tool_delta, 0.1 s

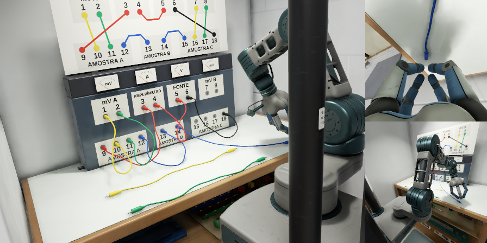R 364 376 1064, 47 88 4, 56 -33 76, 20, tips 0 -19 157, 19 0 158, 0 19 158, -19 0 157. Base. Camera 441, -3 28 96, 99 10 0

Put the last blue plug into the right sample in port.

R510491517502500501501t500500500i501500500m500500500r500500500 B500500500
